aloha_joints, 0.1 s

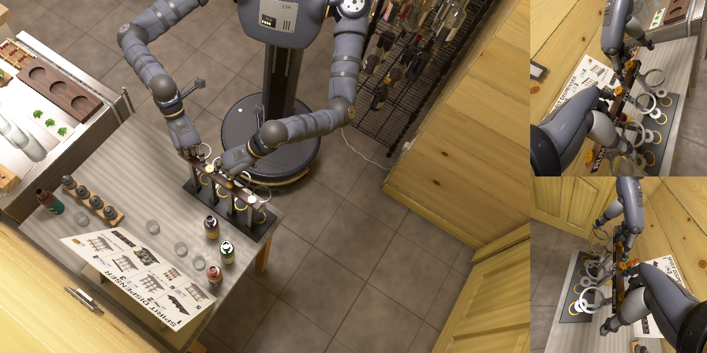R joints 70 39 -57 93 75 -73 1, 598 -133 287, 0 0 -100, 69 73 0, 72, tips 15 -12 123, 16 106 123, 6 43 74, -10 40 66, -21 39 60. L joints 65 10 -38 74 59 -86 -19, 629 8 289, 0 0 -100, -48 88 0, 72, tips 15 12 123, 15 -106 123, 6 -44 74, -10 -40 66, -21 -39 60. Torso joints 739. Base. Camera 1161 193 1463, -41 -7 -91, -26 96 4
[1.129, 0.173, -0.671, 1.293, 1.037, -1.507, -0.325, 0.75, 0.015, 0.012, 0.123, 0.015, -0.106, 0.123, 0.006, -0.044, 0.074, -0.010, -0.040, 0.066, -0.021, -0.039, 0.060, 1.225, 0.679, -0.996, 1.629, 1.301, -1.281, 0.012, 0.75, 0.015, -0.012, 0.123, 0.016, 0.106, 0.123, 0.006, 0.043, 0.074, -0.010, 0.040, 0.066, -0.021, 0.039, 0.060, 0.739, 0.000, 0.000, 0.000]

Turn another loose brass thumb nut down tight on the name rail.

[1.088, 0.228, -0.679, 1.426, 1.054, -1.535, -0.260, 0.75, 0.015, 0.012, 0.123, 0.015, -0.106, 0.123, 0.006, -0.044, 0.075, -0.010, -0.040, 0.066, -0.021, -0.038, 0.060, 1.242, 0.651, -0.991, 1.521, 1.322, -1.276, -0.070, 0.75, 0.015, -0.012, 0.123, 0.016, 0.106, 0.124, 0.006, 0.044, 0.074, -0.010, 0.040, 0.066, -0.022, 0.039, 0.059, 0.739, 0.000, 0.000, 0.000]
